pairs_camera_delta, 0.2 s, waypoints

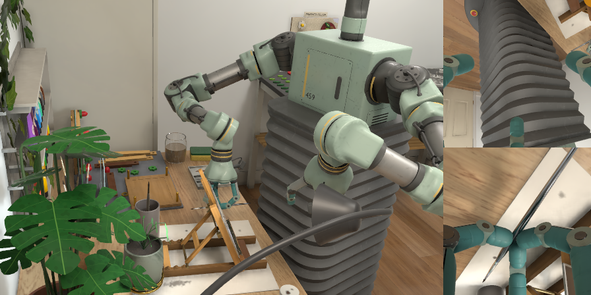R -8 176 1312, -5 96 27, 29 27 -92, 4, tips 0 -14 132, 7 4 133, -7 4 133. L 217 111 991, 3 55 83, -100 5 0, 102, tips 0 63 147, 49 -29 147, -49 -29 147. Base. Camera 763, 6 -91 -42

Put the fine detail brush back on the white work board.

R: position x=+16 y=-44 z=+19 rotation rx=+2.2 ry=+0.0 rz=-3.4 grip=-4 thumb thumb_x=+0 thumb_y=+3 thumb_z=-1 index index_x=-4 index_y=-3 index_z=-3 middle middle_x=+4 middle_y=-3 middle_z=-3 | L: position x=-31 y=+5 z=+0 rotation rx=+1.2 ry=-1.5 rz=-2.4 grip=-18 thumb thumb_x=+0 thumb_y=-8 thumb_z=+0 index index_x=-10 index_y=+6 index_z=+0 middle middle_x=+10 middle_y=+6 middle_z=+0 | base forward=+0 left=+0 turn_left=+0.0
